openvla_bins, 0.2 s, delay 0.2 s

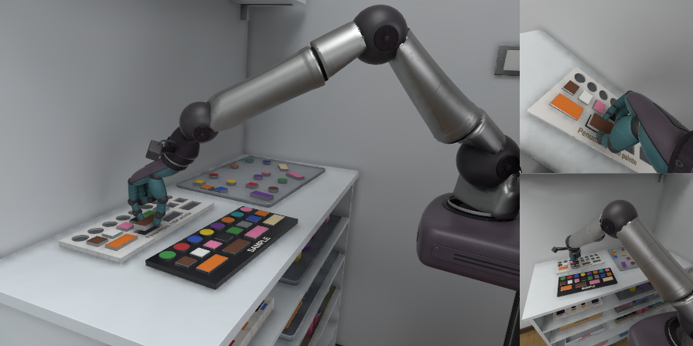R -229 92 845, -5 96 27, -92 -15 37, 13, tips 15 26 124, 16 64 125, 7 45 62, -10 43 56, -22 42 51. Base. Camera 362, 5 -96 -27

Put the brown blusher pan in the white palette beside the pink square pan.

127 128 129 128 128 128 34 127 120 130 127 135 130 128 128 128 128 128 128 128 128 128 128 128 128
